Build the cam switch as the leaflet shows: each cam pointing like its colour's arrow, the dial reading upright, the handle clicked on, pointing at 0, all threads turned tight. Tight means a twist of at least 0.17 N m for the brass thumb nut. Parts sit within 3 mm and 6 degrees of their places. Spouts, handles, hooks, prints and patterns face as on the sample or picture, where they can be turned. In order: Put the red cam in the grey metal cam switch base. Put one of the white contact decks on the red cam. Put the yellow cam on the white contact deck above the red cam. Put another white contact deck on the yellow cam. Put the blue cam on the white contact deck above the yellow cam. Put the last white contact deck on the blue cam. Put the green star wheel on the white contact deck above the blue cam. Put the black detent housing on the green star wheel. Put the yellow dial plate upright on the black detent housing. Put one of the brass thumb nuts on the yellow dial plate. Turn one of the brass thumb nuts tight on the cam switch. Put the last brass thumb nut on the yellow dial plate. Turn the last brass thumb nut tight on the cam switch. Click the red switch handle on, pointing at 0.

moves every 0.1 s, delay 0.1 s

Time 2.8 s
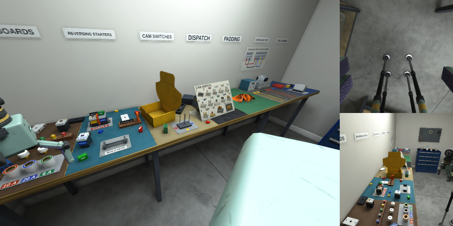C530 R425565285500600500565500576120e416541204

hold
R500500501
R502502503501499499500
R505504507503496496500
R507506512505494493500
R510508518507491490500e498505499
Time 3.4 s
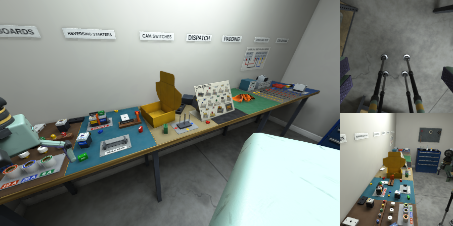C530 R426566287504600503561495579120e415543204

R514509523508489488500e498505498
R517509527509486485500e496508498
R520507531510483481500e495511498
R521505535510479477500e494513498
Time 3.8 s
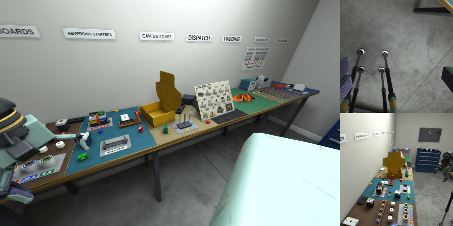C530 R431569296518597515547478585120e414544204

R522501538510477473500e494514498
R521497540509475470500e494515498
R518492541507473466500e494517497
R513487544505470462500
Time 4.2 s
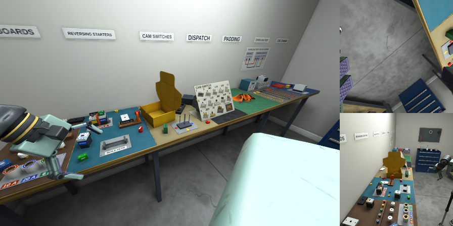C530 R440570312543582538505456590120e412549204

R506483544503469459500
R498480544501469455500
R488479543500469453500
R478482540498469451500
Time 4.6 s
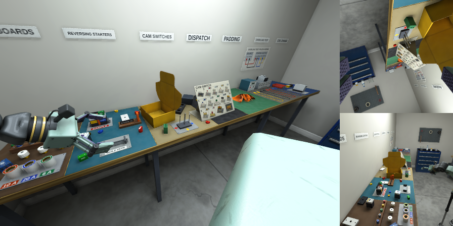C530 R443563331559548565442469575120e408557204

R468486536496470450500
R459492533495470449500
R451500529495471449500
R446508523496473449500
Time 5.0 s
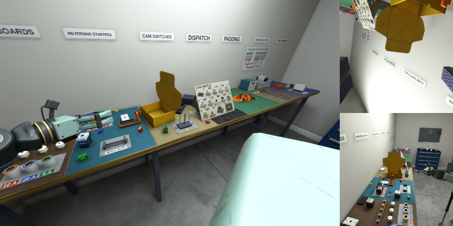C530 R430557347546512588414529541120e406564204

R445517517496475452500
R446525512496475454500
R449531507496476458500
R452535503496478461500e498516500
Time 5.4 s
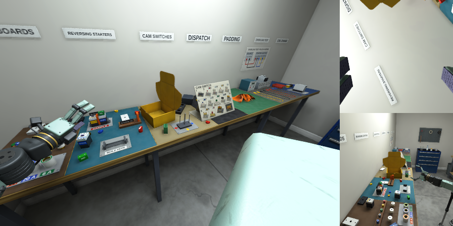C530 R407564355511496599447584510120e405573204

R458537499497480465500e498512501
R463538496498481469500e499510500
R471535494498483474500
R477532493498486479500
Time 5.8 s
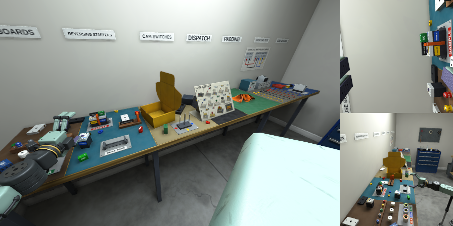C530 R389580355480501598497600498120e404579204

R483526493498489483500e500504500
R487519495499491488500e499501501
R492512497499494493500e500500501
R497506499
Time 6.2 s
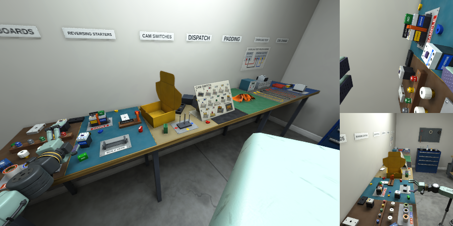C530 R381591352465510593523597498120e404582204

hold
R500498500500500500500
hold
hold
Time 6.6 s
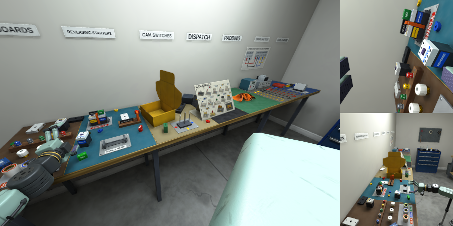C530 R380590351464512592526596498120e404580204

Re500507499
hold
Re500533502
Re501547503
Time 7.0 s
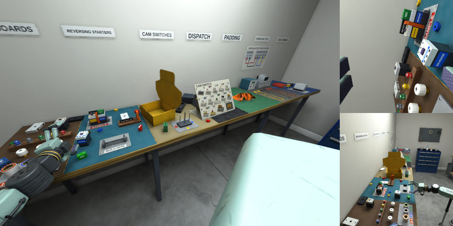C530 R380589351464512592526597498120e404581204

Re503547506
Re505544506
Re506543509
Re508545512
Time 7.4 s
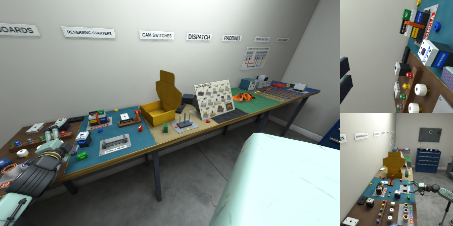C530 R380590351464512592526596498120e405601206

Re510545515
Re513546519
Re515545522
Re517544525
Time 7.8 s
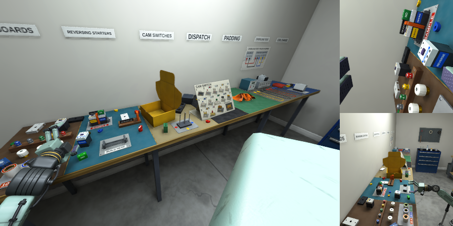C530 R380591351464512592526596498120e409620212

R500500500e519543529
Re521540531
Re522535532
Re523532534
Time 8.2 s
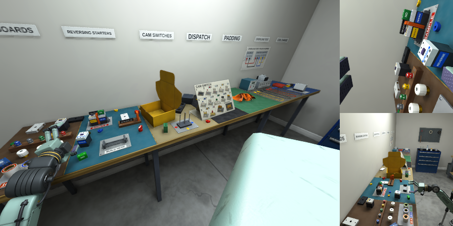C530 R380590351464512593526596498120e419642228

R500500500e522527533
Re523523533
Re522519532
Re522516532
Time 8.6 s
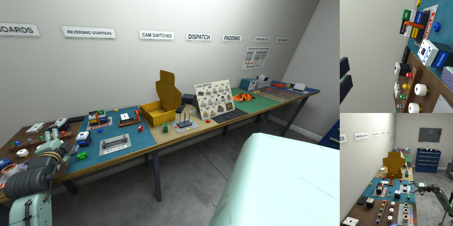C530 R380590351464512593526596498120e426650238

Re520513530
Re520511529
Re518508526
hold
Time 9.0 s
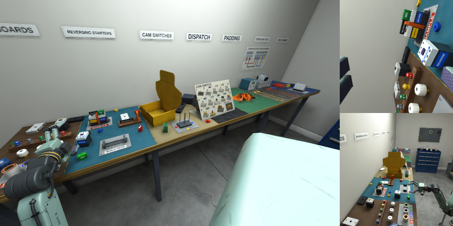C530 R380590351464512593526596498120e435655252

hold
hold
R500500500
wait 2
R499498500500499500500
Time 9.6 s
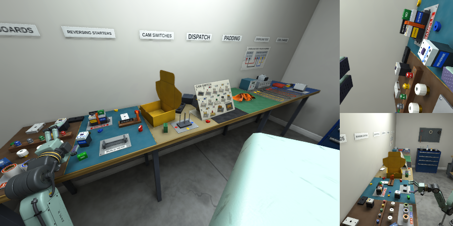C530 R380590351464512592526596498120e437657255

R496495500500498500500e499498506
R493491501499497501500e498496510
R490488501499495501500e495493513
R488483501500493501500e494491515
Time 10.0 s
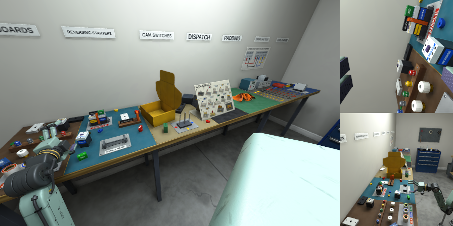C530 R377587351459512591525597498120e436655259

R485479500500491500500e494488520
R484474499501490500500e494486524
R483470498502488499500e494483528
R482468496503487497500e496481532
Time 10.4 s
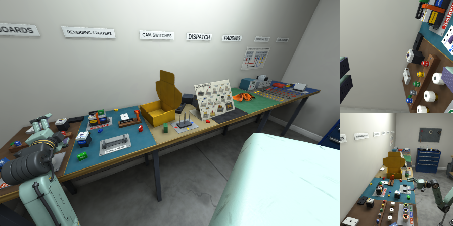C530 R370576351447512584526597503120e433649268

R481463493505485495500e499477537
R480463490507483493500e502474540
R479462486509481489500e506470544
R478465482512480485500e510466547
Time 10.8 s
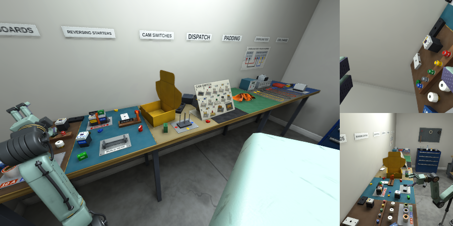C530 R363562348432511572532593517120e433641281

R478471479515479482500e515463548
R479480477517478478500e521460548
R482491477518477473500e526456547
R488504481518478470500e531455543
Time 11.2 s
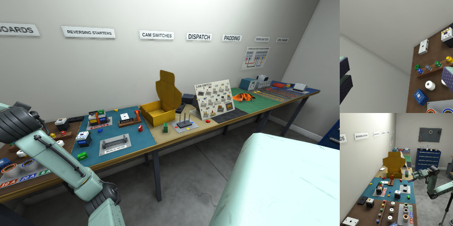C530 R354551338417519553548573548120e438625301

R497518487517479467500e536454540
R506529495515481465500e541453536
R517538504512482464500e545452531
R529543511508484464500e545454524
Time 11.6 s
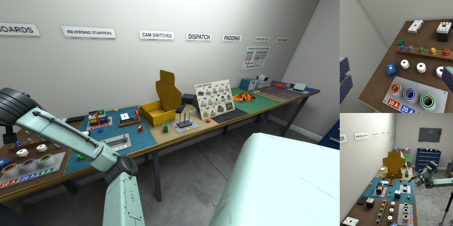C530 R354560334421549538556531577120e453606318

R540545518504487465500e548455519
R550544522501489466500
R558542524497491467500
R562537523494493470500e548453505
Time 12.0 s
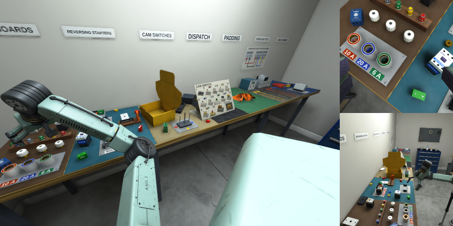C530 R375581344452584528546497589120e474588327

R564531522492495474500e557442502
R566523520491498478500e543458497
R559519515490498481500e532472494
R554513512490499484500e527473493
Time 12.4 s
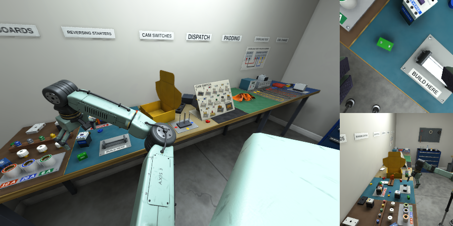C530 R402593352482597515539493592120e494569326

R550508509490501487500e522478493
R541505506492501491500e517482494
R532504505493501493500e515485494
R523502503495501495500e510489495
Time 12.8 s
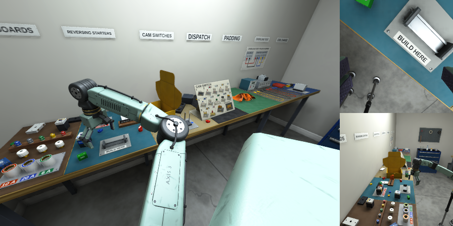C530 R420596356497600503539499592120e503561324

R514501501497501497500e506494497
R506501500
hold
hold
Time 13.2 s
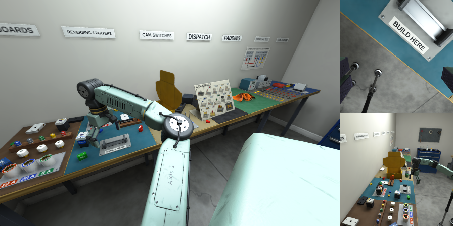C530 R424596356500600500540500592120e505560323

hold
B502499497
B507495485
B515489467
B523483452
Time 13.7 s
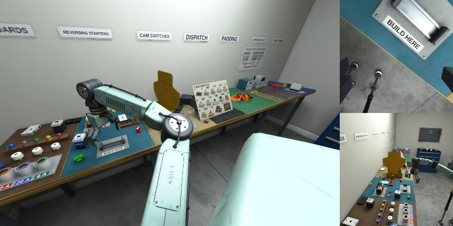C530 R424596356500600501540499592120e505560324

R500501502499500500500 B526481446
B525482449
R500499499 B519486459
B510493478
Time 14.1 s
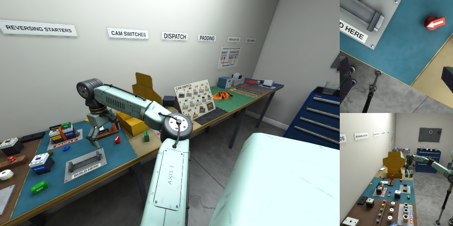C530 R424596356500600500540500592120e503560321

B506497489
B511496481
B520491464
B528487450
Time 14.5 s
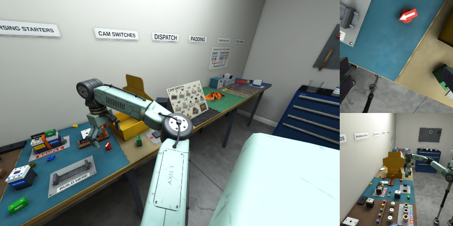C530 R424596356500600500539500592120e504560323

B531486446
B528488451
B519492467
B508497486
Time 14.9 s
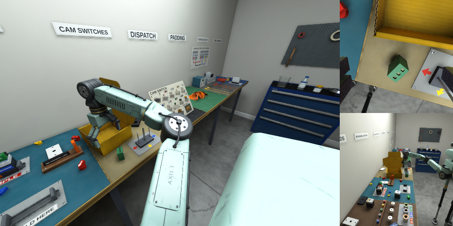C530 R424596356500600500540500592120e504560321

hold
hold
hold
hold
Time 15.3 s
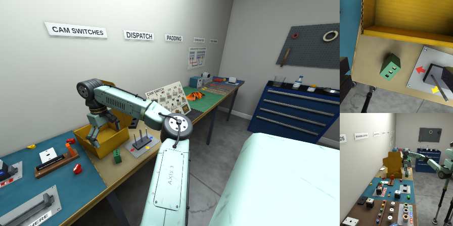C530 R424596356500600500540500592120e505560323

hold
hold
R504503505500500500470e504491499
R507507511e506487497
R510511515e506494498
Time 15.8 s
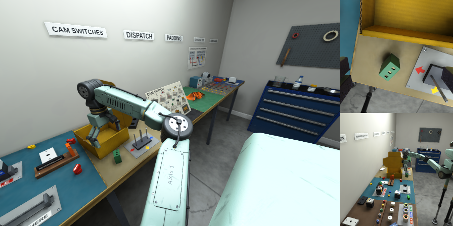C530 R425598357500600500540500592119e505559323

R510516516500501500500
R506517513
R503516508
R500515505
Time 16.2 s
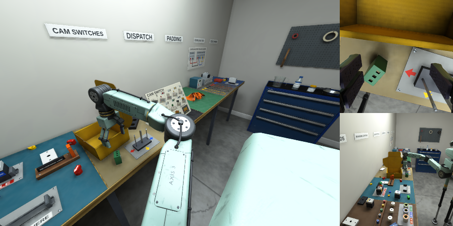C530 R428604363500600500540500591090e507561323

R499513503
R498508501
hold
hold
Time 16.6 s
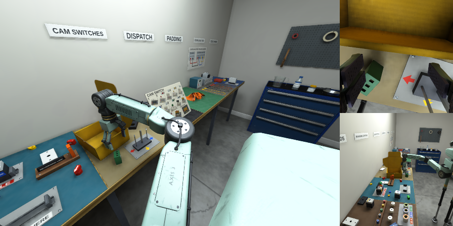C530 R428610364500600500540500591090e507564324

hold
hold
R498500502
R496500503
R495500503
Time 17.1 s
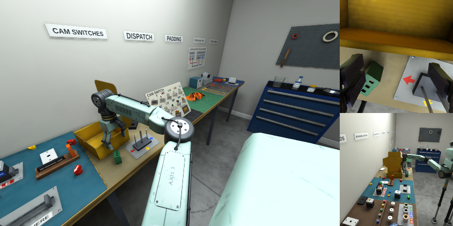C530 R428610365500600500540500591090e507564324

R495500503
R495500503
R495500503
R496500504
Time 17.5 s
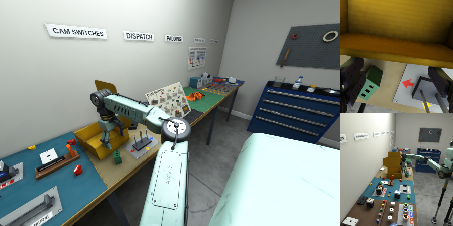C530 R425610366500600500540500591090e504564324

R496500504e495496500
R495500503
R495500503
R496500503
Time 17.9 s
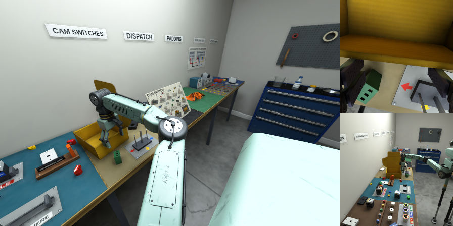C530 R423610367500600500540500591090e502563325

R496500503
R495500503
R495501503
R495500503
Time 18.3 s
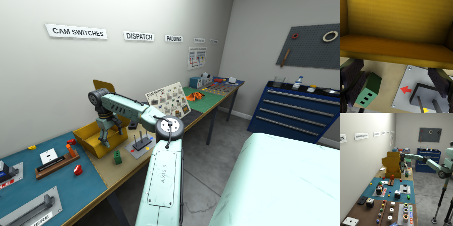C530 R422610369500600500541500591090e499563325

R496500503
R496500504
R495500504
R495500503
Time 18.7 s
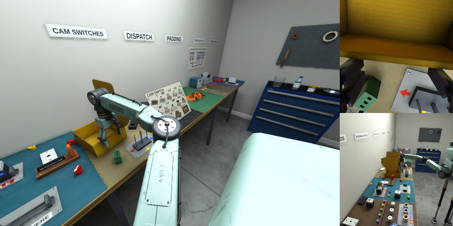C530 R420610370500600500540500591090e497564325

R495500503
R495500503
R496500503
hold
